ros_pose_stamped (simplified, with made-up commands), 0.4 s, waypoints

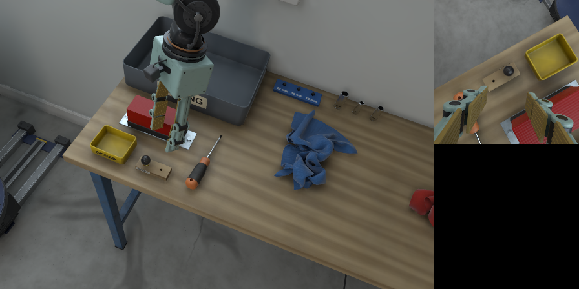R 848 292 115, -7 -20 -98, -81 58 -6, 70. Camera 1084 -180 825, -12 57 -81, 92 37 12
pose: {position: {x: 0.8484, y: 0.2924, z: 0.1150}, orientation: {x: 0.450, y: -0.887, z: 0.073, w: 0.079}}
gripper: {position: 0.0703}

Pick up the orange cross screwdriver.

pose: {position: {x: 0.8707, y: 0.2653, z: 0.1127}, orientation: {x: 0.124, y: -0.983, z: -0.028, w: 0.135}}
